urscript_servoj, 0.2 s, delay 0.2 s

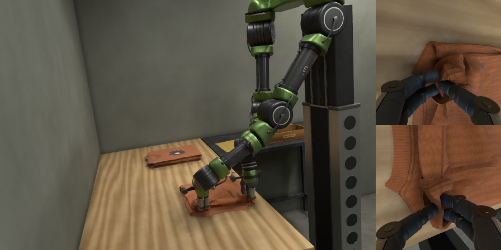R joints -47 6 78 10 -71 141, 362 56 37, -4 -40 -91, -9 -91 41, 1, tips 0 -8 143, 12 9 146, -12 12 146. L joints -3 29 33 65 -81 64, 568 42 37, -4 -40 -92, -9 -91 40, 0, tips 0 8 144, 12 -6 145, -12 -5 146. Torso joints 772. Base. Camera 934 1260 646, -27 -94 -20, -95 30 -12
servoj([-0.8221, 0.1061, 1.3560, 0.1736, -1.2385, 2.4530]) # right
rq_move(253) # right
set_thumb([0.000, -0.008, 0.143]) # right
set_index([0.012, 0.009, 0.146]) # right
set_middle([-0.012, 0.012, 0.146]) # right
servoj([-0.0515, 0.5108, 0.5806, 1.1382, -1.4068, 1.1164]) # left
rq_move(255) # left
set_thumb([0.000, 0.008, 0.144]) # left
set_index([0.012, -0.006, 0.145]) # left
set_middle([-0.012, -0.005, 0.146]) # left
set_torso([0.772])
set_base([0.000, 0.000, 0.0000])

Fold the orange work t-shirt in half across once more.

servoj([-0.8194, 0.1044, 1.3582, 0.1743, -1.2394, 2.4502]) # right
rq_move(255) # right
set_thumb([0.000, 0.021, 0.124]) # right
set_index([0.012, -0.016, 0.132]) # right
set_middle([-0.012, -0.014, 0.133]) # right
servoj([-0.0528, 0.5128, 0.5764, 1.1394, -1.4050, 1.1153]) # left
set_thumb([0.000, -0.023, 0.124]) # left
set_index([0.012, 0.016, 0.132]) # left
set_middle([-0.012, 0.021, 0.131]) # left
set_base([0.000, 0.000, 0.0001])
